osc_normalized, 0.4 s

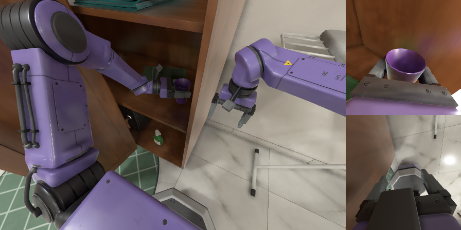R 457 0 672, 0 0 -100, 0 -100 0, 94. L 560 198 661, 53 -83 -14, -84 -54 0, 73. Camera 119 36 1018, 57 30 -76, 47 -88 0

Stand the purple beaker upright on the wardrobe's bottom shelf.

[0.000, 0.000, 0.000, 0.000, 0.000, 0.000, -1.00, -0.647, -0.007, -0.054, -0.021, 0.003, -0.205, -0.42]
